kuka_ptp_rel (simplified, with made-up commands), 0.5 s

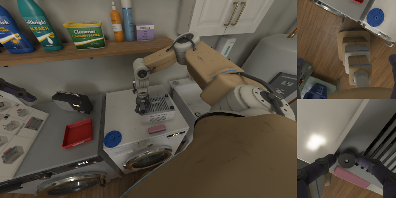R joints 102 41 -123 97 -64 5 -121, 396 -331 127, 0 0 -100, -6 -100 0, 31, tips 0 -24 146, 0 24 146. L joints 156 -10 -147 73 -30 80 -86, 398 95 486, 0 0 -100, 0 -100 0, 126, tips 0 75 146, 0 -74 147. Torso joints 623. Base. Head -45 44. Camera 75 -60 647, 51 -51 -70, -71 -71 0

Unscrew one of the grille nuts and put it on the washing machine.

R: PTP_REL {A1 -5.06, A2 1.79, A3 8.03, A4 -0.78, A5 -4.96, A6 -3.25, A7 61.60}
R: GRIP(33.0)
R: SET_thumb({thumb_x 0.0, thumb_y -1.0, thumb_z 0.0})
R: SET_index({index_x 0.0, index_y 1.3, index_z 0.2})
L: PTP_REL {A1 -0.18, A2 0.23, A3 0.30, A4 0.63, A5 -0.12, A6 -0.74, A7 0.11}
SET_torso({t1 3.2})
